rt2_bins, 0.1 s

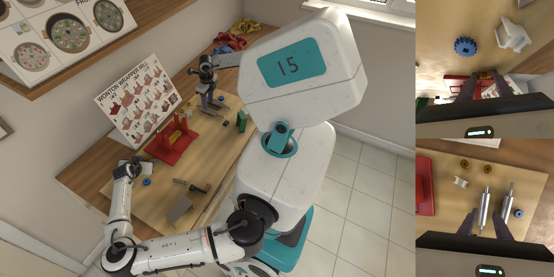R 514 -353 934, 0 -9 -100, -1 -100 9, 47. L 578 76 889, 30 -63 -71, 90 43 0, 49. Base. Camera 32 453 1773, 33 -55 -77, -86 -52 0

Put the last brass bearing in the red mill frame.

0 128 128 128 128 128 128 162 128 128 128 128 128 128 201 128 128 128
